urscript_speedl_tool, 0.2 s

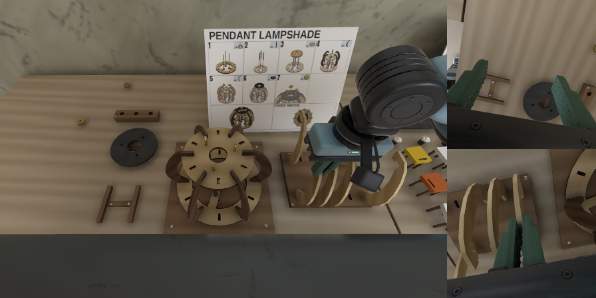R 199 362 184, -1 100 0, -100 -1 0, 5. L -426 253 217, -21 98 -2, -5 1 100, 76. Base. Head 0 57. Camera 532, 0 84 54, 100 0 0

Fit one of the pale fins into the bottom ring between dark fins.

speedl(in_tool([-0.001, 0.004, -0.186, 0.00, 0.00, 0.00]), a=5) # right
rq_move(255) # right
speedl(in_tool([0.000, 0.000, 0.000, 0.00, 0.00, 0.00]), a=5) # left
rq_move(79) # left
set_base([0.000, 0.000, 0.00])
set_head([0.00, 0.00])
